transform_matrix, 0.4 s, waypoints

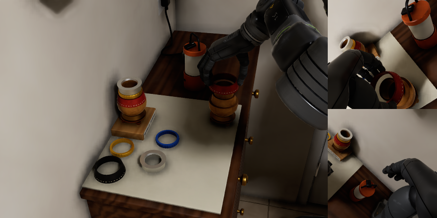R 405 -165 306, 0 0 -100, 100 0 0, 96, tips 15 -12 123, 21 106 124, 4 106 125, -13 107 122, -28 104 102. L 411 -32 129, 0 1 -100, -97 26 0, 58, tips 15 -11 124, 21 -84 125, 4 -85 125, -12 -78 122, -28 -80 109. Camera 466 739 622, 10 -79 -60, -99 -9 -5
right matrix: 0.000 1.000 -0.002 0.405 1.000 0.000 0.000 -0.165 0.000 -0.002 -1.000 0.306; gripper: 0.096; thumb: 0.015 -0.012 0.123; index: 0.021 0.106 0.124; middle: 0.004 0.106 0.125; ring: -0.013 0.107 0.122; little: -0.028 0.104 0.102
left matrix: -0.258 -0.966 -0.003 0.411 -0.966 0.258 0.006 -0.032 -0.005 0.004 -1.000 0.129; gripper: 0.058; thumb: 0.015 -0.011 0.124; index: 0.021 -0.084 0.125; middle: 0.004 -0.085 0.125; ring: -0.012 -0.078 0.122; little: -0.028 -0.080 0.109

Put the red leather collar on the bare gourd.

right matrix: 0.000 1.000 -0.001 0.405 1.000 0.000 0.000 -0.165 0.000 -0.001 -1.000 0.306
left matrix: -0.258 -0.966 -0.015 0.410 -0.966 0.258 0.011 -0.033 -0.007 0.017 -1.000 0.093; gripper: 0.044; thumb: 0.016 -0.029 0.122; index: 0.021 -0.073 0.124; middle: 0.004 -0.078 0.124
